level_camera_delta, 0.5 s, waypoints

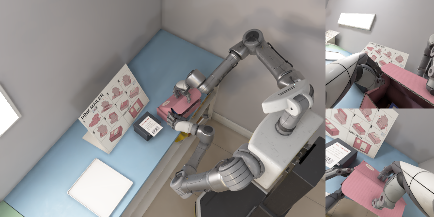R 124 1583 1043, 18 97 -17, -70 25 67, 63, tips 12 12 134, 25 90 135, 7 92 135, -11 87 131. L 62 1634 967, -48 38 79, 86 38 34, 1, tips 18 -44 134, 26 -66 137, 7 -57 136, -11 -56 131. Base. Camera 2527, 1 85 53, 100 -1 0

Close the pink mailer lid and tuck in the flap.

R501502499499500499501t499499500i499500500m500499500r500499500 L503494488500500500505t500503500i500496500m500497500r500497500 B500500500
